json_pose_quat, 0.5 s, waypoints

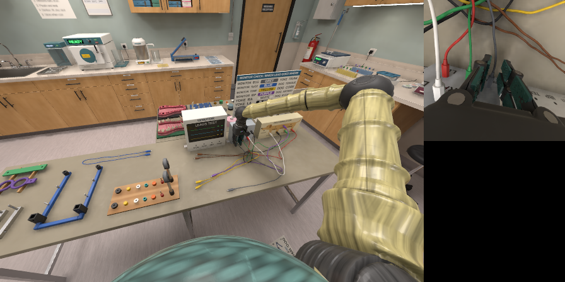R 777 -394 856, 3 -1 -100, 3 100 -1, 24. Base. Head -16 42. Camera 131 -24 1515, 71 -21 -67, -28 -96 0
{"arm": {"position": [0.777, -0.394, 0.856], "rotation": [0.016, 0.015, 1.000, -0.004], "gripper": 0.024}, "base": [0.000, 0.000, 0.000], "head": [-0.280, 0.732]}

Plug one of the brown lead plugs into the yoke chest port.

{"arm": {"position": [0.776, -0.395, 0.856], "rotation": [0.016, 0.014, 1.000, -0.002], "gripper": 0.023}, "head": [-0.278, 0.731]}
